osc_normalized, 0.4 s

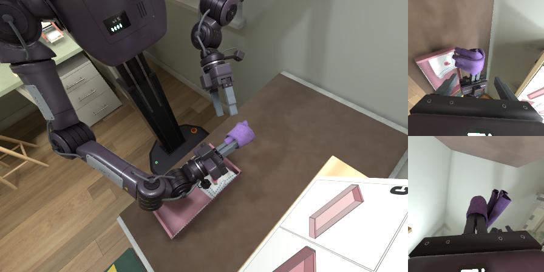R 507 18 239, 17 98 6, -92 18 -34, 4. L 443 45 303, 65 -36 -67, 68 -11 72, 87. Base. Camera 696 -196 736, -46 28 -84, 68 72 -14

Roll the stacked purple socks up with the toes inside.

[0.001, -0.005, 0.000, 0.000, 0.000, 0.000, 1.00, 0.032, 0.019, -0.013, 0.193, -0.084, 0.112, -0.58, 0.000, 0.000, 0.000]
